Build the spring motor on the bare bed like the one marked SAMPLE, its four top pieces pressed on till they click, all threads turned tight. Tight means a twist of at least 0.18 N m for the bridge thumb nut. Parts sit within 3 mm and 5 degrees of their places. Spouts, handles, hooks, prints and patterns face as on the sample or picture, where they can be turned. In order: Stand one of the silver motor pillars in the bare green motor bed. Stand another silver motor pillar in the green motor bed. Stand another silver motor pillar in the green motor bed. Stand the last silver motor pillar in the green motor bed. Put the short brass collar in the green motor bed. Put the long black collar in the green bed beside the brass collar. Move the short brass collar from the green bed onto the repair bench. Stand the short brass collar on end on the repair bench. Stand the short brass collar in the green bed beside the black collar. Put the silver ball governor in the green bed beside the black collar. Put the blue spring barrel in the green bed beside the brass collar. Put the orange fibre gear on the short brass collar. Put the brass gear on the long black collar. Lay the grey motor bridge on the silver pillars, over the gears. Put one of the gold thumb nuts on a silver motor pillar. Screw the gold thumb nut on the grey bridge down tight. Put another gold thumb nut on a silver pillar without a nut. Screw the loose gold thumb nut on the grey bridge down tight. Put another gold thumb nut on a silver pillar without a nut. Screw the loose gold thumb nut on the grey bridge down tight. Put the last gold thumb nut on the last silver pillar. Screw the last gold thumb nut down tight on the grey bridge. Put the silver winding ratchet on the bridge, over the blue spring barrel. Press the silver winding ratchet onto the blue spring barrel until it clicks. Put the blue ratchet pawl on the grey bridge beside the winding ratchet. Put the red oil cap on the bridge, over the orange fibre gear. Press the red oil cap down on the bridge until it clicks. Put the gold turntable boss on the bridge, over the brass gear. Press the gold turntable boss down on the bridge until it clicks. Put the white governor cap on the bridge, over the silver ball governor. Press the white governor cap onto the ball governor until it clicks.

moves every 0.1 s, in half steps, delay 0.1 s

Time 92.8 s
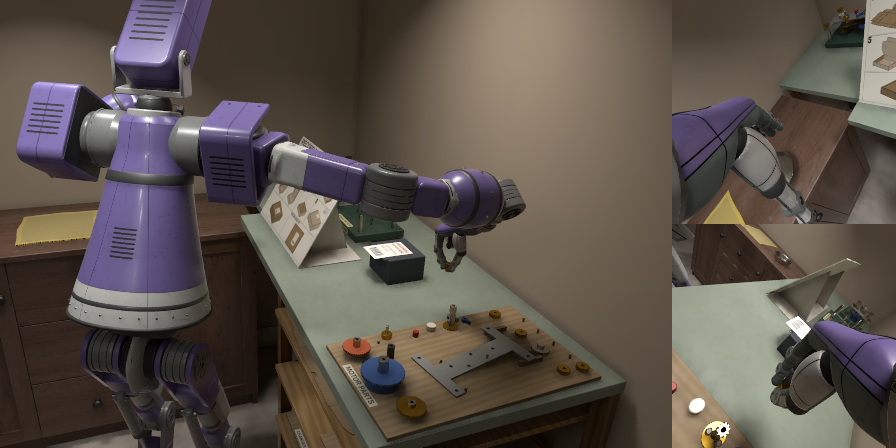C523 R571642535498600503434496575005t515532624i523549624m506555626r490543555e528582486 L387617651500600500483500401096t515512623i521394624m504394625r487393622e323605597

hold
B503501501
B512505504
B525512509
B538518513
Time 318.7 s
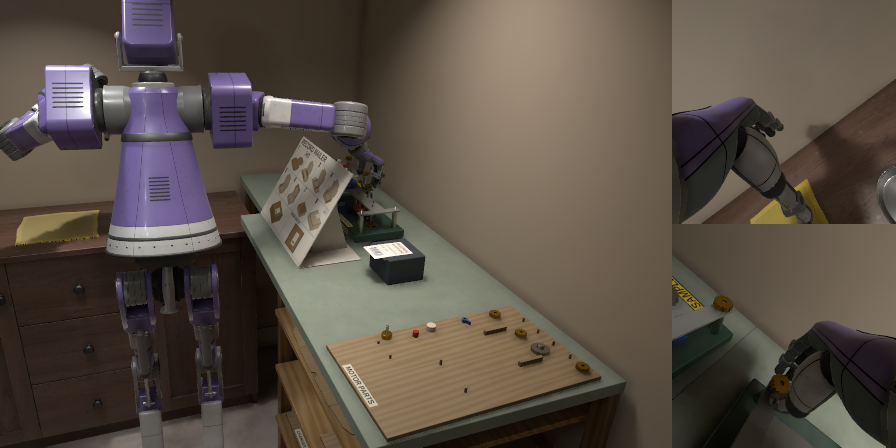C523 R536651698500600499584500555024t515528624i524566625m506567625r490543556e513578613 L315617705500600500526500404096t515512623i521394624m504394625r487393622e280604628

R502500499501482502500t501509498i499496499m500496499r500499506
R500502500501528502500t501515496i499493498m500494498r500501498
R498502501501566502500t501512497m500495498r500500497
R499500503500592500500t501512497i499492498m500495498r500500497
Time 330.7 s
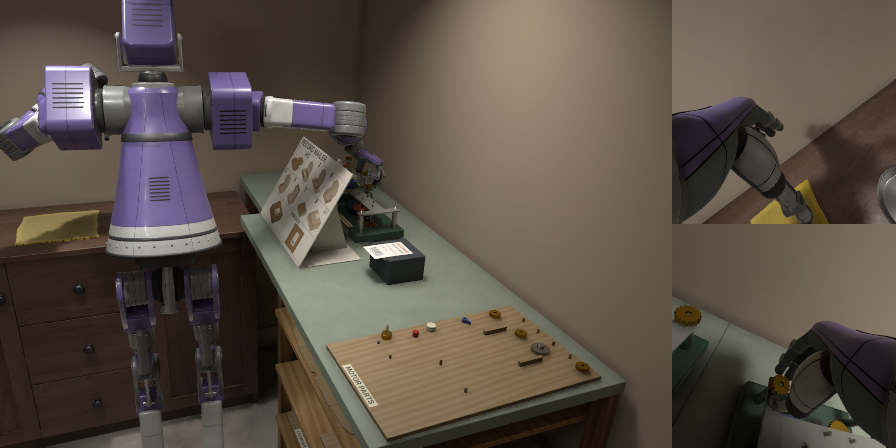C523 R535651698500600500597500523025t514526624i524567625m507567625r489541562e513580620 L315617705500600500526500404096t515512623i521394624m504394625r487393622e280604628

R502500499502418499500t501502500i500497500m500498500
R503500501503448501500t501503500i500499500m500499500
R503500501501482502500t501508498i500496499m500496499r500500499
R500500500499528503500t501513496i499494498m500495498r500500497
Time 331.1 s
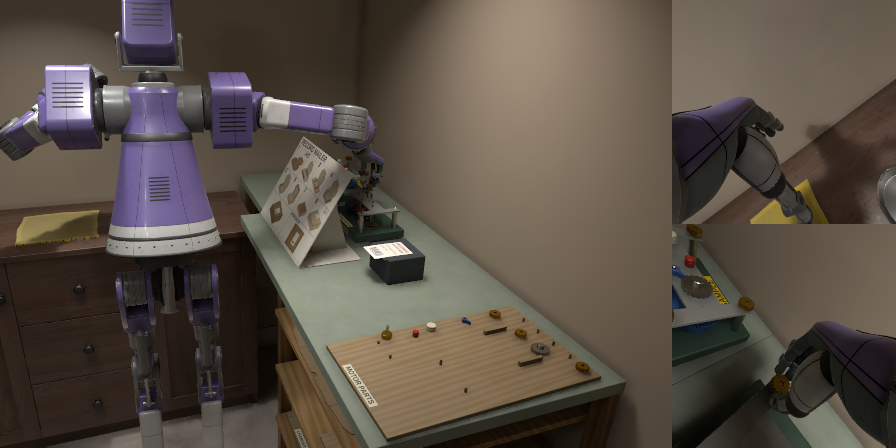C523 R536651698500600500569500572023t515528624i524567625m506566625r490540565e512579609 L315617705500600500526500404096t515512623i521394624m504394625r487393622e280604628

R498500501498566501500t501515496i499493498m499493498e501512537
R499500503500592500500r500500497
R501500502500602500500i499492498m500494498r500500497
R501500502499608498500t503514496i499492498m500493498
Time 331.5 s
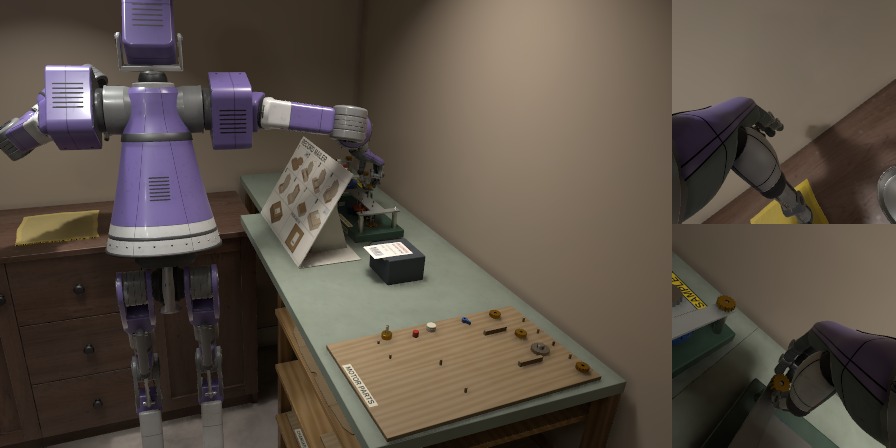C523 R535651698499600500590501543018t514531623i524565625m506564624r490540562e513580615 L315617705500600500526500404096t515512623i521394624m504394625r487393622e280604628

R501500502499608498500t503515496i499492498r500500497
R501500502497610499500
R501500502497608499500r500501497
R501502502497610499500
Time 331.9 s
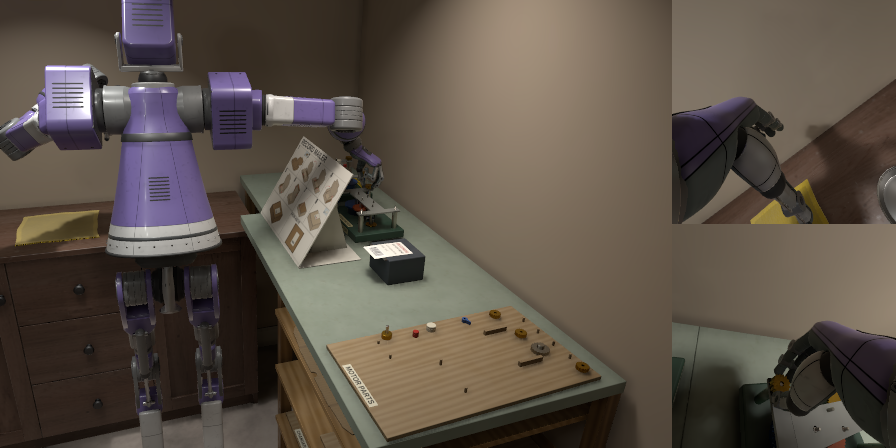C523 R536651698499600500595501469018t514531624i524564625m506563625r490540559e511578635 L315617705500600500526500404096t515512623i521394624m504394625r487393622e280604628

R501502502498606501500
R502500499500600500500t505514496m500495498r499501499e457496590
R500500500500586500500t503511497i499495499m500496499
R501500502500554500500t501504499i500498500m500499500r500501500
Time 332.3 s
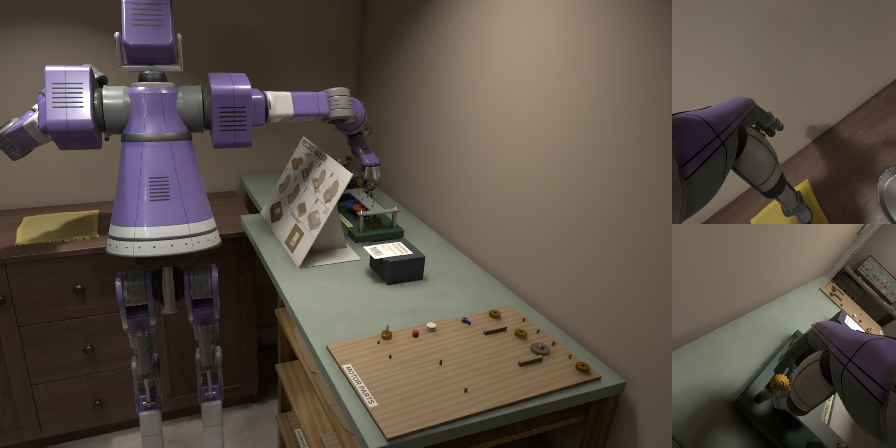C523 R536651699499600500550500413018t514531624i524564625m506563625r490542557e503576654 L315617705500600500526500404096t515512623i521394624m504394625r487393622e280604628

R500502500500518500500t499500500i500500499m500501500r501499501
R500500500500474500500t500498500i500501500
R502500499500438500500t500498500i500502500m500502500
R502500499500410500500m500502500
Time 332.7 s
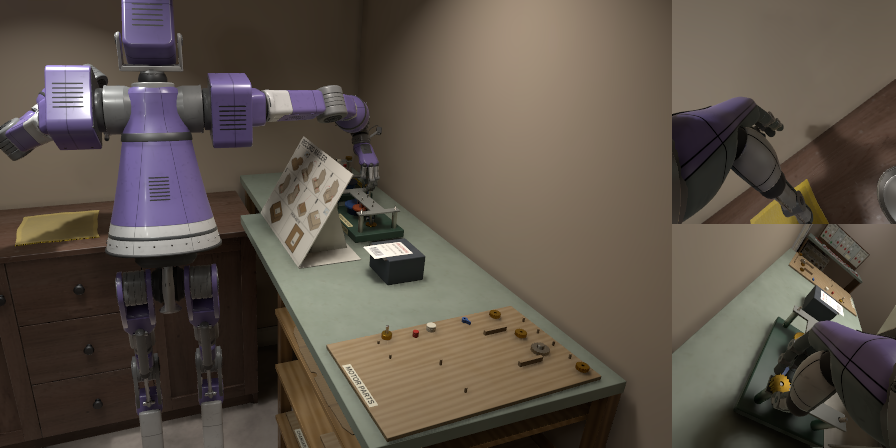C523 R536651699500600500534500406021t514529624i525566625m506565625r491541557e500577659 L315617705500600500526500404096t515512623i521394624m504394625r487393622e280604628

R499500498500398500500
R499500498500394500500i500499500
R499500498500392500500
R499500498501390502500t500499500r500500501e528520389
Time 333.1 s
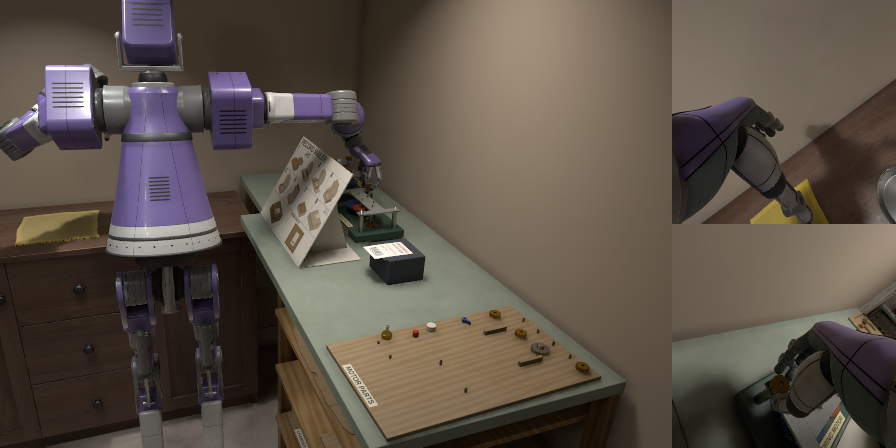C523 R536651698500600499586500448024t514528624i525567625m506567625r491541557e508577642 L315617705500600500526500404096t515512623i521394624m504394625r487393622e280604628

R499500498501392502500
R501502497503390501500e510520390
R501500497502392499500i499501500r500499503
R501502497500402500500
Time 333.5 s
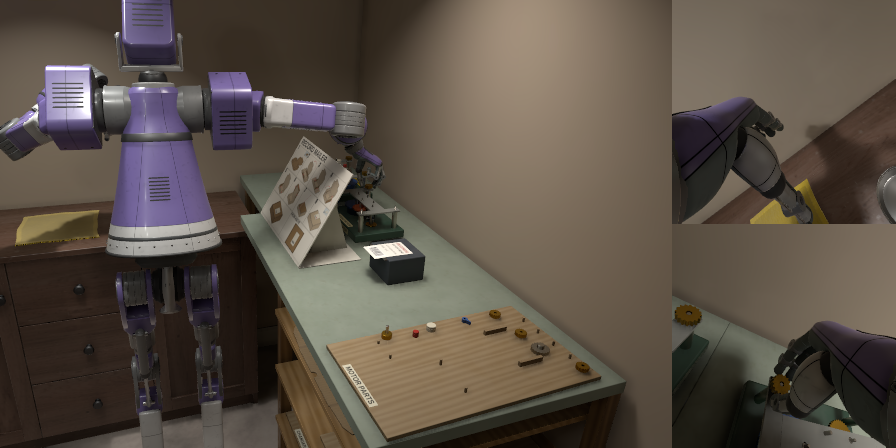C523 R536651698499600499597501523024t514527624i525566625m506567625r491541558e513580620 L315617705500600500526500404096t515512623i521394624m504394625r487393622e280604628

R502502499500416500500t501502500i499498500m500498500r499499507
R503500501503448501500i500499500m500499500e497500469
R503500501503476501500t502508498i500496499m500497499r500501502
R502500499501494502500t502514496i499494498m500494498r500501498
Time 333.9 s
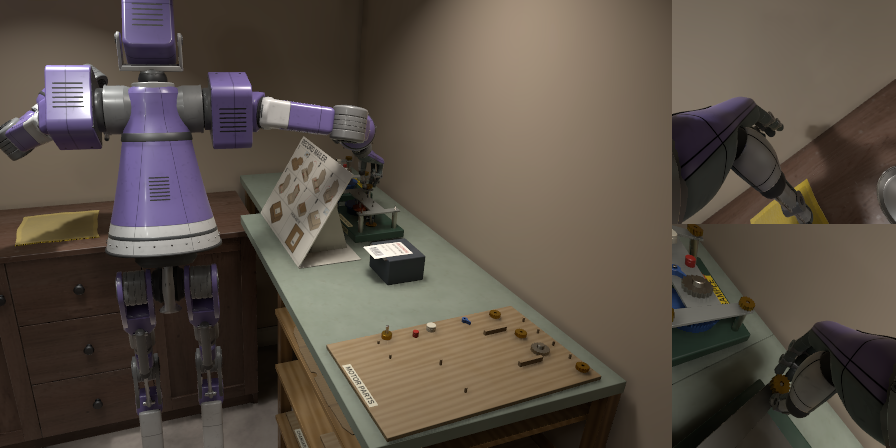C523 R536651698500600500569500572023t514528624i524566625m506566625r490540565e512580609 L315617705500600500526500404096t515512623i521394624m504394625r487393622e280604628

R502500499t502517495i499492498m500493497r500500497
Rt502515496m500494498r500500497
Rr500500497
R500500500500506500500
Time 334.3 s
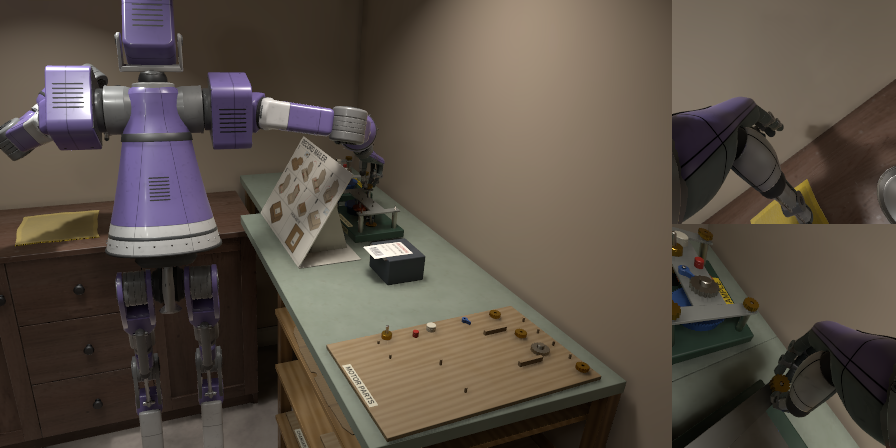C523 R536651698500600500567500574019t515530624i524564625m506564624r490540562e512580608 L315617705500600500526500404096t515512623i521394624m504394625r487393622e280604628

R500500500500534500500r500501497
R500500500498566501500
R499500503498592501500
R499500503499604498500r500501498e500500584
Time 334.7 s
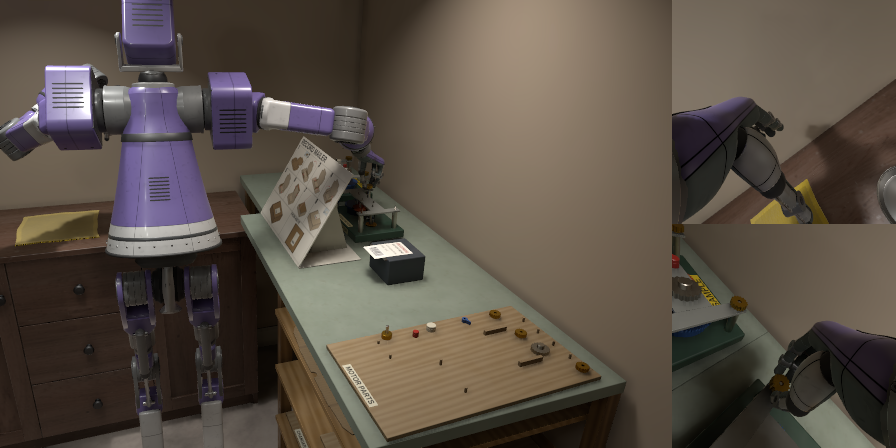C523 R536651698499600500582501557019t515530624i524564625m506564624r490541559e513580611 L315617705500600500526500404096t515512623i521394624m504394625r487393622e280604628

R501500502499608498500
R501500502499610498500
R501500502497608499500r500501499
R501500502497608499500
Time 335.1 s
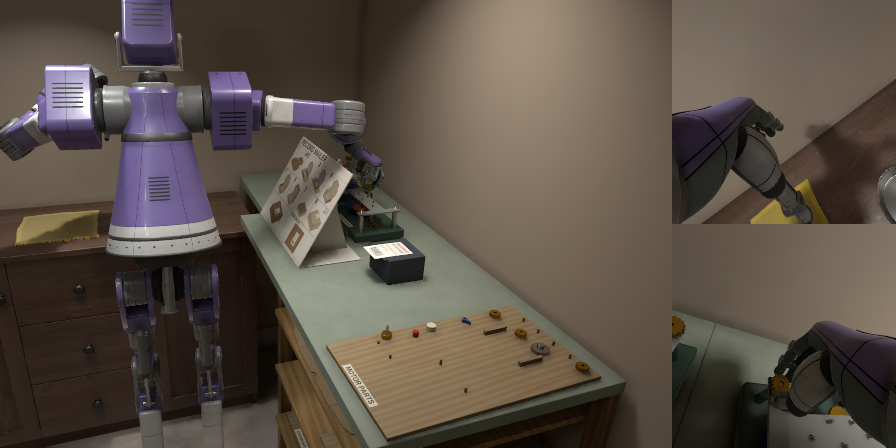C523 R536651698499600500599501487019t515530624i524564625m506564624r490542557e512579630 L315617705500600500526500404096t515512623i521394624m504394625r487393622e280604628

R503500501500610500500
R502500499500608500500
R500502500500600500500
R500502500498584501500t502512497i499495499m500496499
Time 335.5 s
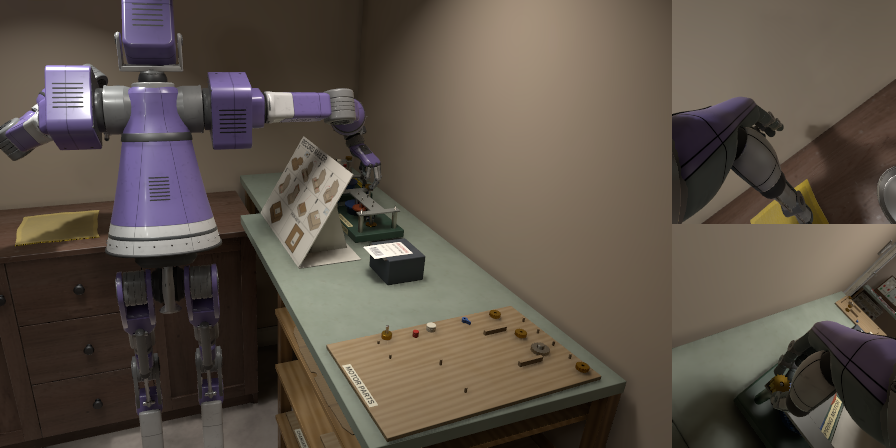C523 R536651699500600500563500422019t514530624i524564625m506564624r490543556e505576650 L315617705500600500526500404096t515512623i521394624m504394625r487393622e280604628

R500500500500552500500t501504499i500498499m500499499
R500500500500518500500t500499500i500501500m500501500
R500500500500474500500t500499500i500501500m500501500
R500500500500438500500t500498500i500502500m500502500
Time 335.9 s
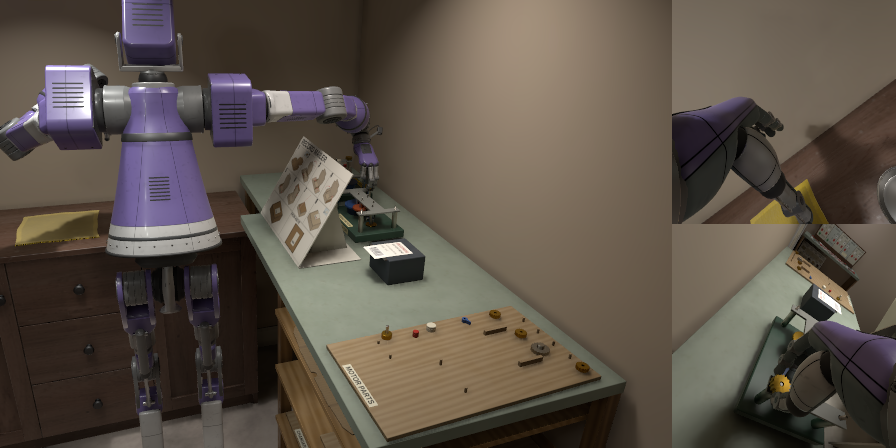C523 R536651699500600500527500404021t514529624i524564625m506565625r490543556e499578660 L315617705500600500526500404096t515512623i521394624m504394625r487393622e280604628

R499500498500410500500
R499500498500398500500
R499500498501392502500m500499500
R500500500501390502500t501499500i500501500m500500501r500498504
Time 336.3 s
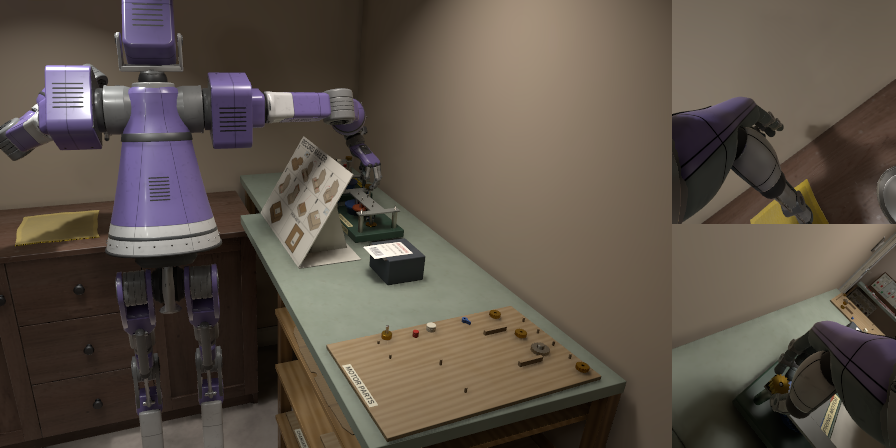C523 R536651698500600499573499432024t514527624i524566625m506567625r490543556e506576647 L315617705500600500526500404096t515512623i521394624m504394625r487393622e280604628

R500500500500392500500e528516396
R499500498500390500500m500501500r500499505
R499502498501392502500r500499505
R501500497501394502500e504506404
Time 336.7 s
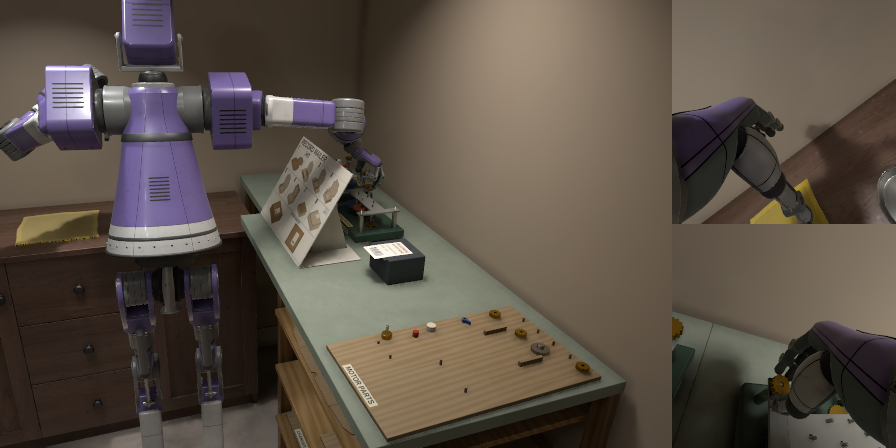C523 R536651698500600499600500504025t515526624i524567625m506567625r490541560e512579626 L315618705500600500526500404096t515512623i521394624m504394625r487393622e280605628

R501500497500402500500m500501500r500499503
R502500499503418501500t500502500i499499500m500498500r500500503
R503502501503448501500t500501500i499500500m500499500r500500502
R503500501501482502500t501507499i499498500m500497499r500500499
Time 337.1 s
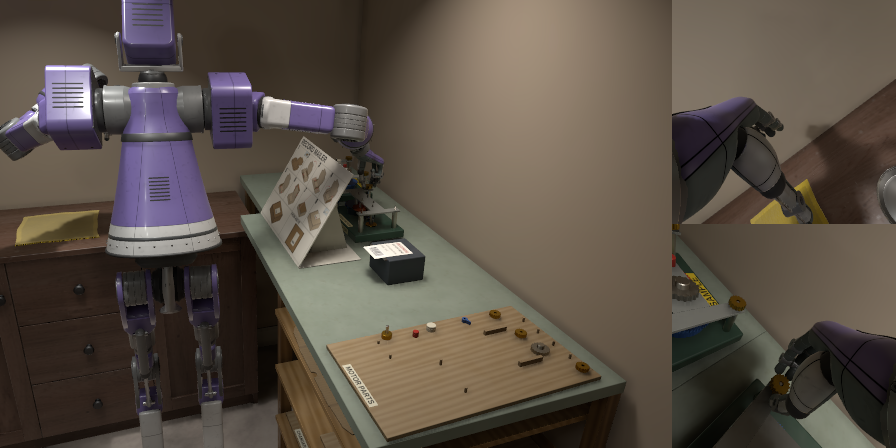C523 R535651698500600499575500566026t515526624i524567625m506567625r490540565e513579610 L315617705500600500526500404096t515512623i521394624m504394625r487393622e280604628

R500500500500528500500t501512497i499495499m500495498r500500497e500510512
R498502501500566500500t502516496i499492499m500493498
R499500503500592500500i499492498r500500497
R499500503500604500500i499492498m500494498r500500497
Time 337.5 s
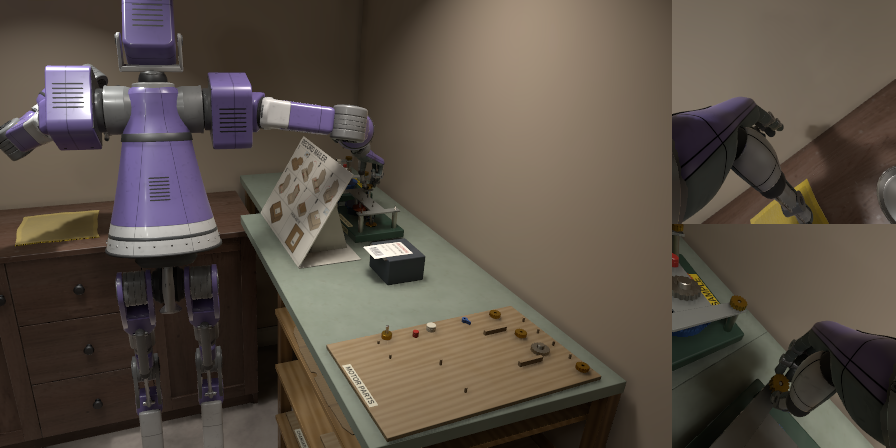C523 R536651698500600500582500557019t514531623i523566625m506565624r490540563e513580612 L315617705500600500526500404096t515512623i521394624m504394625r487393622e280604628

R501502502500610500500t503514496i499491498m500493498
R501502502500610500500t504515496r500500497
R501500502497612499500t505515496
R501500502497610499500t507515496i499493498r500501497
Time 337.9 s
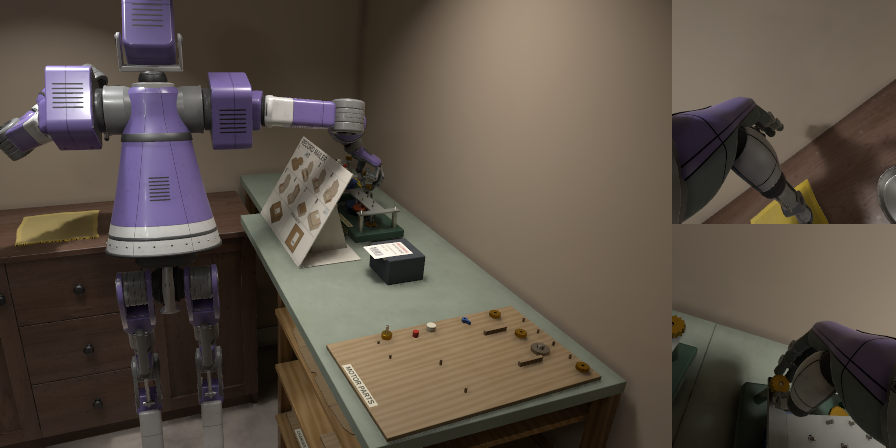C523 R536651698499600501599501487017t512531623i524564625m507564624r490540560e512578629 L315617705500600500526500404096t515512623i521394624m504394625r487393622e280604628

R501502502497610499500
R501502502498608501500t509512497i499495498m499495498r500501498e457490602
R501500502500600500500t510510498i499497499m499496499r500501499
R502500503499586498500t508507499i499498499m499497499
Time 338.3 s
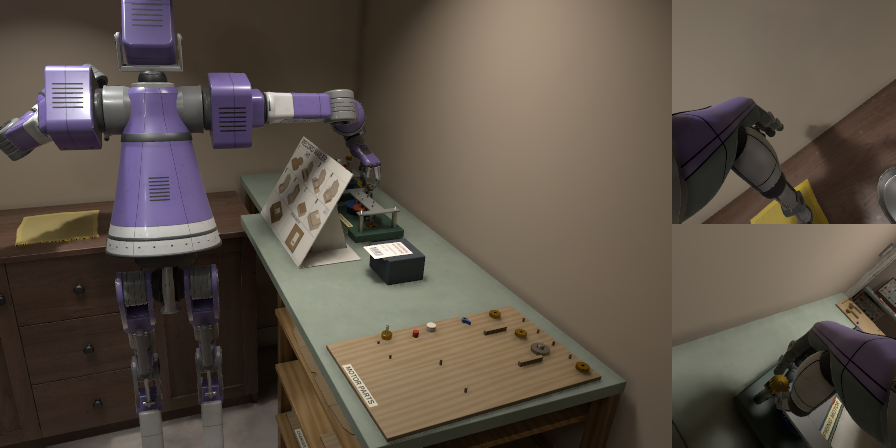C523 R535651698499600499564500423017t510531623i524563625m507563625r490541557e505576650 L315617705500600500526500404096t515512623i521394624m504394625r487393622e280604628

R501502502499554498500t503502500i500498500m500498500
R503500501500522500500t501500500i500499500m501501500r500499501
R500500500500480500500t498499500i500501500m501501500
R500500500500444500500t499499500m501502500
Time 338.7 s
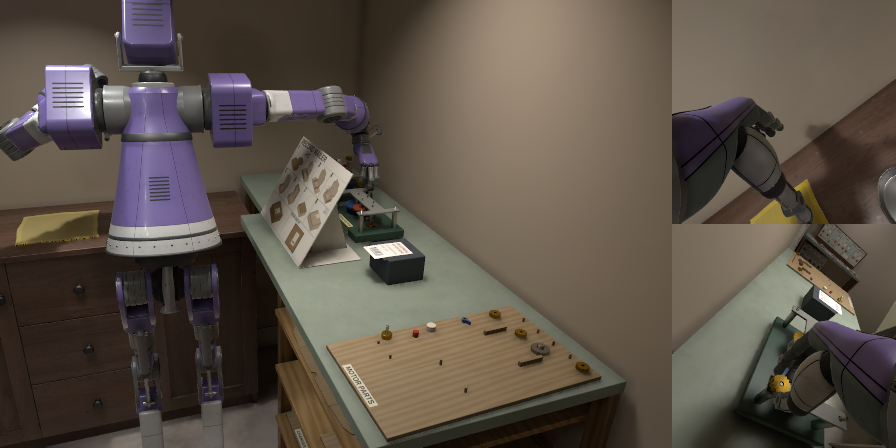C523 R536651699500600500528500404019t511530624i525564625m506565625r490542557e499577660 L315617705500600500526500404096t515512623i521394624m504394625r487393622e280604628

R500500500500420500500t499498500i499502500m500502500
R499500498501406502500t499497499i500503500m500503499
R499500498501402502500
R499500498500402500500t501498500i500502500m500502500r500500503
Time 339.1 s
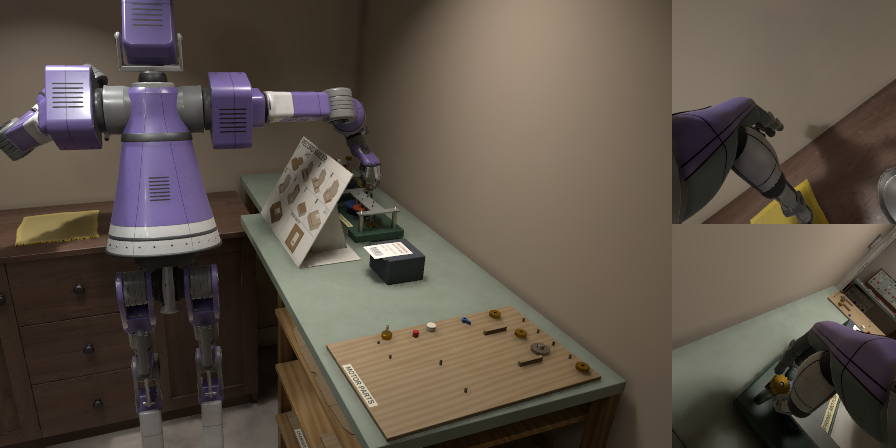C523 R536651699500600499571500430024t510527624i524567625m507567625r490541557e506576648 L315617705500600500526500404096t515512623i521394624m504394625r487393622e280604628

R500500500502412499500t503498501r500499505
R499500498500424500500t504499501i499501500r500499506e519514420
R499500498500454500500r500500505
R500500500500482500500t502500500i500501500
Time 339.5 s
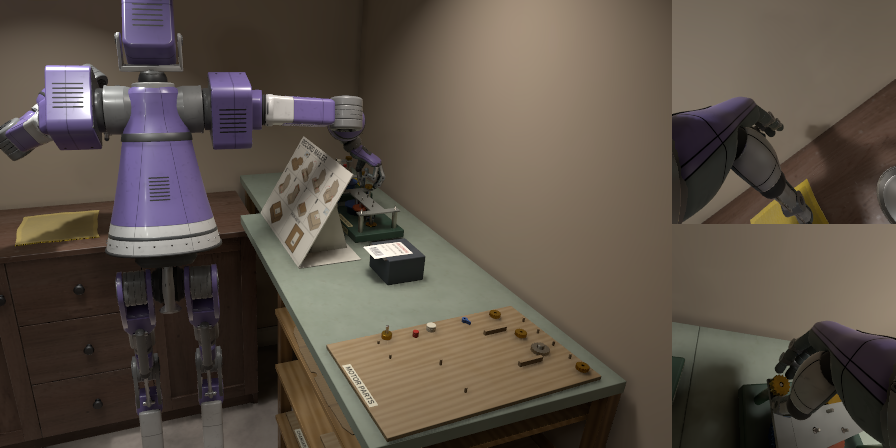C523 R536651698500600500599500485029t512525624i524569625m507569625r490540562e511578631 L315617705500600500526500404096t515512623i521394624m504394625r487393622e280604628

Rr500500502
hold
hold
hold
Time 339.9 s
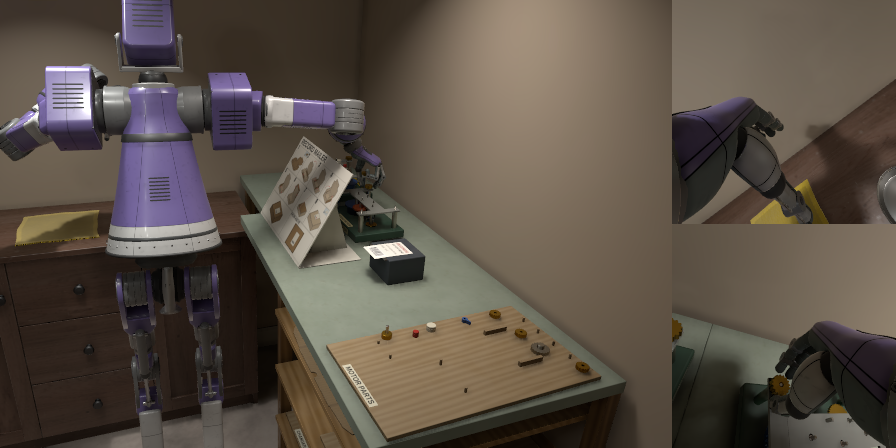C523 R536651698500600500600500493029t514525624i524570625m507569625r490540566e512579628 L315617705500600500526500404096t515512623i521394624m504394625r487393622e280605629

R499502498
Rt501502500i500498500m500498500
Rt501505500i500496500m500496500
Ri500496500m500496500
Rt500504500i500495500m500496500
